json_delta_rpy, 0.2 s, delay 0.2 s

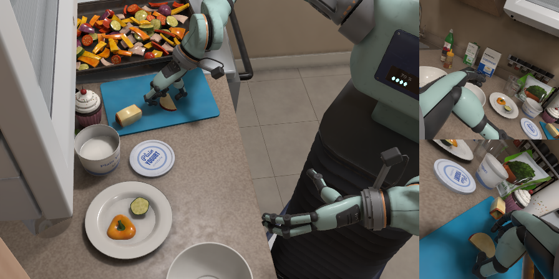R 265 -482 12, 2 -1 -100, 86 -51 2, 28, tips 13 11 91, 13 67 92, 5 37 63. L 419 -97 194, -11 -93 -36, -99 12 0, 81, tips 13 21 97, 18 -99 98, 3 -100 99. Camera 815 -10 822, -52 -32 -80, -59 81 5

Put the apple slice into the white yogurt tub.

{"right": {"position": {"x": -0.3, "y": 0.2, "z": -2.5}, "grip": 0.35}, "left": {"position": {"x": -0.7, "y": 0.7, "z": 0.2}}}
